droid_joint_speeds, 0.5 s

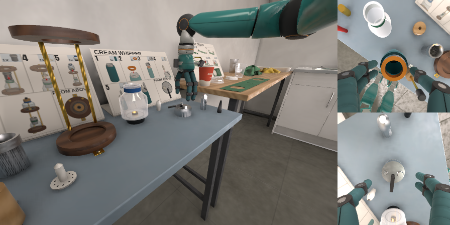R joints 32 86 -8 92 86 -92 -139, 434 -518 93, 0 1 -100, -87 48 1, 95, tips 0 -57 145, 12 55 147, -12 55 147. L joints 146 53 -119 115 -67 60 12, 442 98 187, 11 5 -99, 45 -89 0, 69, tips 0 44 145, 12 -43 146, -12 -42 147. Torso joints 430. Base. Head -52 22. Camera 160 -73 221, 57 -72 -38, -78 -62 0

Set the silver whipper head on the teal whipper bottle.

[-0.07, -0.12, -0.09, -0.03, -0.14, 0.15, -0.03, 0.24, 0.000, 0.000, 0.000, 0.000, 0.000, 0.000, 0.000, 0.000, 0.000, 0.00, 0.00, 0.00, 0.00, 0.00, 0.00, 0.00, 0.44, 0.000, 0.000, 0.000, 0.000, 0.000, 0.000, 0.000, 0.000, 0.000, 0.000, 0.000, 0.000, 0.000, 0.00, 0.00]
